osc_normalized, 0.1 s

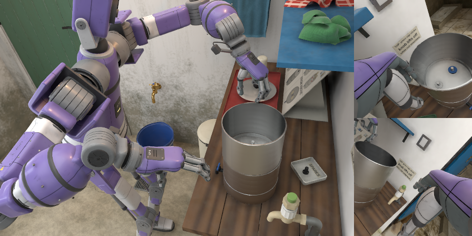R 379 -321 349, 29 10 -95, 90 30 31, 96, tips 15 -12 123, 21 106 124, 4 106 125, -13 107 122. L 516 47 329, -9 -7 -99, -92 38 6, 45, tips 15 -17 125, 24 -77 126, 6 -77 125, -10 -40 66. Base. Camera 538 -721 921, -26 70 -66, 96 25 -12

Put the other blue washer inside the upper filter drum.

[0.000, 0.000, 0.000, 0.000, 0.000, 0.000, -1.00, 0.000, 0.000, 0.000, 0.000, 0.000, 0.000, 0.000, 0.000, 0.000, 0.000, 0.000, 0.000, -0.020, 0.113, -0.071, 0.007, -0.015, -0.005, 0.05, 0.000, 0.000, 0.000, 0.000, 0.000, 0.000, 0.000, 0.000, 0.000, 0.000, 0.000, 0.000, 0.000, 0.000, 0.000]
